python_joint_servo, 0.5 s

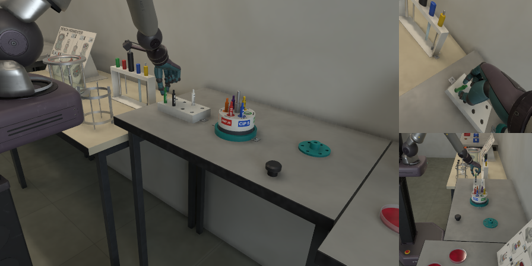R joints 21 42 25 112 16 -9 -39, 564 49 80, 3 1 -100, 96 27 4, 10, tips 15 29 124, 15 65 125, 6 44 74, -10 40 66, -21 39 60. Torso joints 753. Base. Camera -222 -680 422, 73 53 -43, 59 -80 2
arm.servo_j([0.358, 0.736, 0.438, 1.954, 0.285, -0.155, -0.686])
arm.gripper.move(0.010)
arm.move_thumb(0.015, 0.029, 0.124)
arm.move_index(0.015, 0.065, 0.125)
arm.move_middle(0.006, 0.044, 0.074)
arm.move_ring(-0.010, 0.040, 0.066)
arm.move_little(-0.021, 0.039, 0.060)
torso.move(0.753)
base.move(0.000, 0.000, 0.000)

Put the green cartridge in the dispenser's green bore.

arm.servo_j([0.352, 0.704, 0.432, 1.959, 0.294, -0.131, -0.680])
arm.gripper.move(0.000)
arm.move_thumb(0.015, 0.036, 0.124)
arm.move_index(0.016, 0.056, 0.125)
arm.move_ring(-0.010, 0.040, 0.065)
